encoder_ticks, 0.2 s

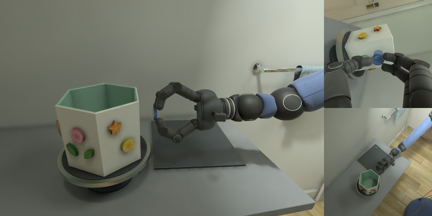R joints 56 59 -99 107 20 23 75, 717 -95 194, 37 93 0, 24 -10 96, 21, tips 0 -24 159, 15 20 160, -15 20 160. Torso joints 823. Camera 346 129 408, 76 -50 -42, -54 -84 2
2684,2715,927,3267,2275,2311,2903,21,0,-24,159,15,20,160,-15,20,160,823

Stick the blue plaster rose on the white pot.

2683,2710,928,3266,2276,2306,2900,7,0,-19,156,15,16,158,-15,15,158,822
